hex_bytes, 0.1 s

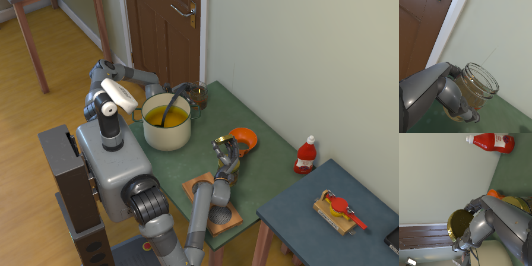R 109 1402 1182, -36 -45 81, 74 39 55, 82, tips 17 -1 124, 28 96 125, 6 98 125, -17 92 121. L 8 1590 1633, 88 35 -31, -32 -3 -95, 95, tips 17 7 123, 29 -106 123, 6 -104 124, -18 -104 121. Base. Camera 1644, 1 75 66, 100 -1 0

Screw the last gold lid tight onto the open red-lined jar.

8008008008008008004CE8008008008008008008008008008008008008008008008008008003638017DA8077FF81680B8007DC8077FD7EA801800800800
